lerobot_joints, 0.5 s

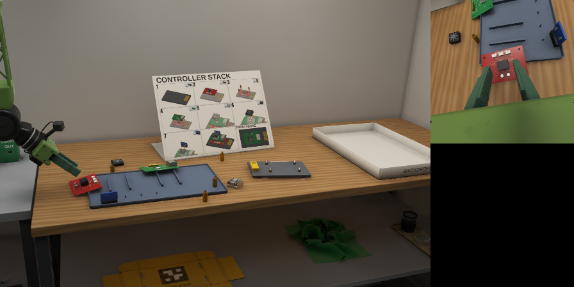R joints -15 35 142 -120 44 -6, 676 14 878, 54 -48 -69, -65 -76 2, 42. Torso joints 580. Base. Camera -279 -851 1402, 86 39 -33, 42 -91 2
{"j1.pos": -15.0, "j2.pos": 34.6, "j3.pos": 142.0, "j4.pos": -120.3, "j5.pos": 44.4, "j6.pos": -6.0, "grip.pos": 40, "t1.pos": 580.0, "forward.pos": 0.0, "left.pos": 0.0, "turn_left.pos": 0.0}

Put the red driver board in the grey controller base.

{"j1.pos": -13.9, "j2.pos": 36.5, "j3.pos": 141.4, "j4.pos": -122.6, "j5.pos": 45.1, "j6.pos": -4.5, "grip.pos": 40, "t1.pos": 579.9, "forward.pos": 0.1, "left.pos": -0.1, "turn_left.pos": 0.0}
